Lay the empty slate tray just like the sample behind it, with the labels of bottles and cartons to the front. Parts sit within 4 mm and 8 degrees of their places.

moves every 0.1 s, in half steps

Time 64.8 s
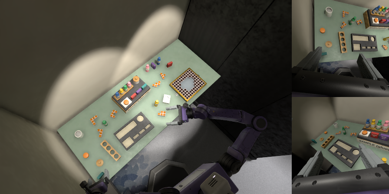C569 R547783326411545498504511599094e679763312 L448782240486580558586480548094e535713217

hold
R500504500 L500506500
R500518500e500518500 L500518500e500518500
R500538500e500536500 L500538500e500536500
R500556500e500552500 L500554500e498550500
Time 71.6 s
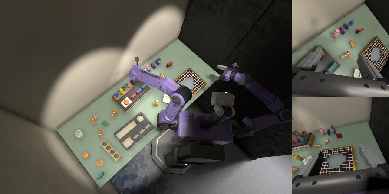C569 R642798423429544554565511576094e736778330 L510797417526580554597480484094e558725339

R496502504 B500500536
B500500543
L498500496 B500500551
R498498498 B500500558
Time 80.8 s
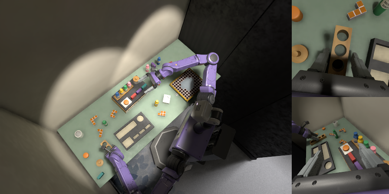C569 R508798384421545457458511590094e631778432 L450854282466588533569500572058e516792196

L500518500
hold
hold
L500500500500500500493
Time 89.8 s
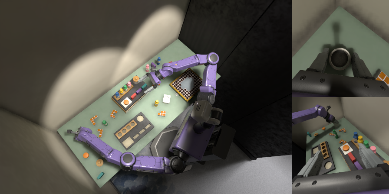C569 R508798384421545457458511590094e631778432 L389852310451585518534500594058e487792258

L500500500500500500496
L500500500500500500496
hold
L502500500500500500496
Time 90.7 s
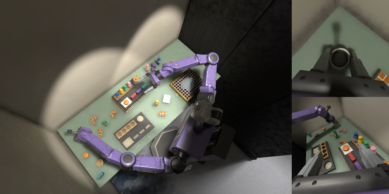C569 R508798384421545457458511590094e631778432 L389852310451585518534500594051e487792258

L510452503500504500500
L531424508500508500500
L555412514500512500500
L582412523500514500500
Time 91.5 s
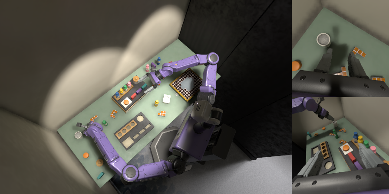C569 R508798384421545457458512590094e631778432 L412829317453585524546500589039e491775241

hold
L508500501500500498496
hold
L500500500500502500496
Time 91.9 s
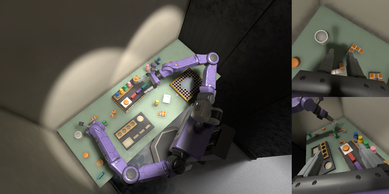C569 R507798384421545457458512590094e631778432 L414829318454585524546500589031e492774239

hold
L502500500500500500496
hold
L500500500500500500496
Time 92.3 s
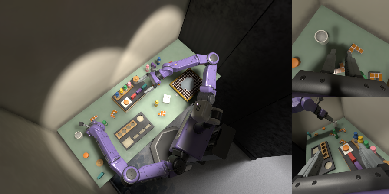C569 R508798384421545457458511590094e631778432 L414829318454585524546500589023e492774239

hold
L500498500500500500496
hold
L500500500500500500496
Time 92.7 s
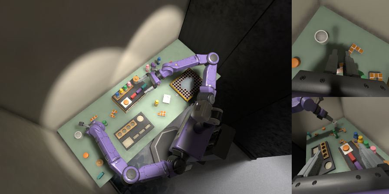C569 R508798384421545457458511590094e631778432 L414829318454585524546500589015e492774239

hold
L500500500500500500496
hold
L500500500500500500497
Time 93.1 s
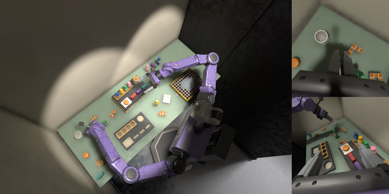C569 R508798384421545457458511590094e631778432 L414829318454585524546500589006e492774239

hold
L500500500500500500497
L490500497500498500540
L469502488500492500540
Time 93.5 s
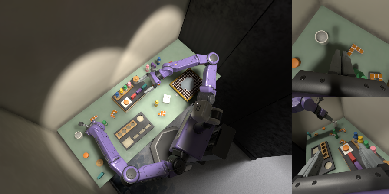C569 R508798384421545457458511590094e631778432 L413829318453585524546500589022e492774239

L444508478500486500540
L420516469500480500532
L408526466500478500500
L407538464500476500500
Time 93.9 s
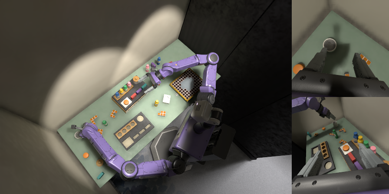C569 R508798384421545458458511590094e631778432 L400832313452585519536500593069e490777245

L418548467500478500500
L436554474500480502500
L457552483500484502500
L475546490498486502500
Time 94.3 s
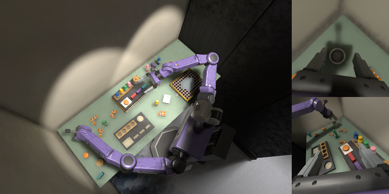C569 R508798384421545458458511590094e631778432 L390841309450585513525499597069e488784255

L488534493
hold
hold
hold
L500500500
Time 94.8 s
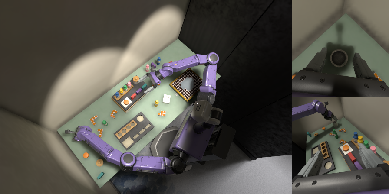C569 R508798384421545457458511590094e631778432 L389844308449585511522500597069e488787258

hold
L500502500
L500512500
L500526500500500500495
L500538500
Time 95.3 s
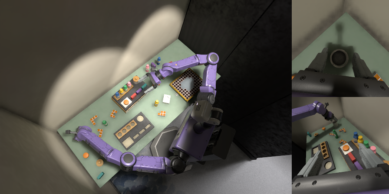C569 R508798384421545457458511590094e631778432 L389847308449585511522500597064e487788258

L500544500502498500495
L500538500
L500530500500500500500
L500516500
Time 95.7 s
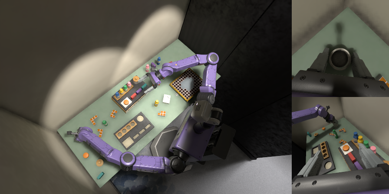C569 R508798384421545457458511590094e631778432 L389853308449585511522500598059e487791259

hold
L500502500
L500500500500500500495
hold
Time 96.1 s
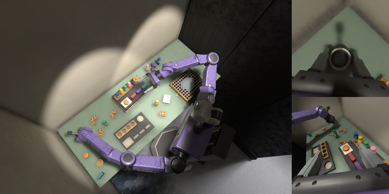C569 R508798384421545457458511590094e631778432 L389853308449585511522500598054e487792259

L500500500500500500495
L500500500500500500495
L500500500500500500495
hold
L500498500500500500495
L502480500500502500500
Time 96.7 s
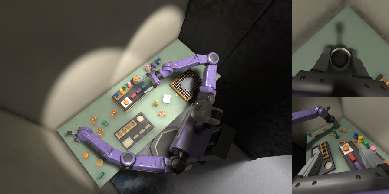C569 R508798384421545457458511590094e631778432 L389853308449585511522500598051e487792259

L508456503500504500500
L529426510500510500500
L555410518500516500500
L580408525500520500500
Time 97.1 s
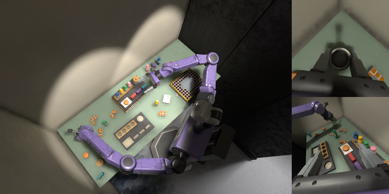C569 R507798384421545457458512590094e631778432 L394842310450585515528500596051e488785253

L598418530500522500500
L612434535500522498500
L621446536500522498500
L625456540500522498500
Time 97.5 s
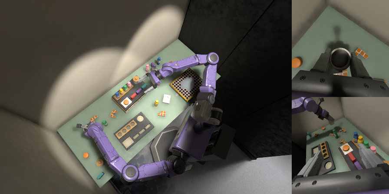C569 R508798384421545457458512590094e631778432 L412830316452585521540501592051e491775241

L627462540500522498500
L629470540500522498500
L631476540500522498500
L633482542500524500500
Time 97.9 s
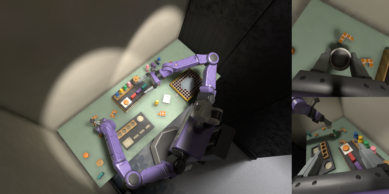C569 R508798384421545457458512590094e631778432 L434825323455585527552501586051e494770233

L633486542500524500500
L633492542500524498500
L633496542502522498500
L633504542500522498500
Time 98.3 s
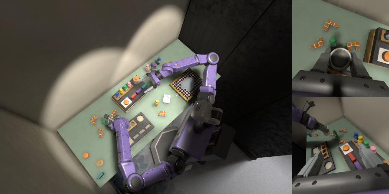C569 R508798384421545457458512590094e631778432 L457824330459585533563500578051e497767230

L633508542500522498500
L633516542500522498500
L631522542500522498500
L629532540500522500500
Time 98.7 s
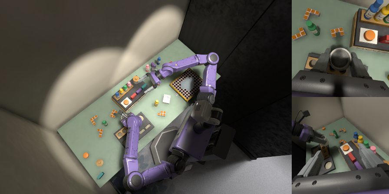C569 R508798384421545457458511590094e631778432 L479827337464585537572500569051e497765233

L625538538500522500500
L619550536500522500500
L608558533502522498500
L588566526502520498500
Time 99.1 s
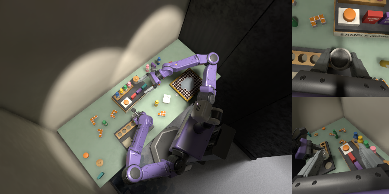C569 R508798384421545457458511590094e631778432 L498836343469585542580500560051e495764241

L563566518500516498500
L537558510500512500500
L520546505500508500500
L510528501
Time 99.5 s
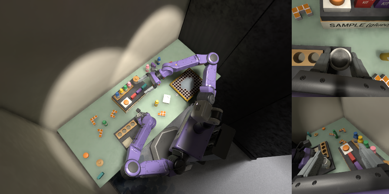C569 R508798384421545457458511590094e631778432 L505845345472585544584500554051e493767247

hold
hold
hold
L498504500
L496510500
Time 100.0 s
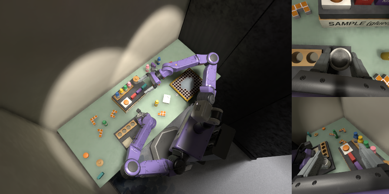C569 R508798384421545457458511590094e631778432 L505847345472585544584500554051e492768248

L496512500
L498514500
L500518500
L500522500
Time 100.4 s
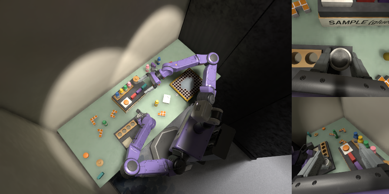C569 R508798384421545457458511590094e631778432 L505849345472585544584500554051e492770249

L500520500
hold
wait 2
L500500500
hold
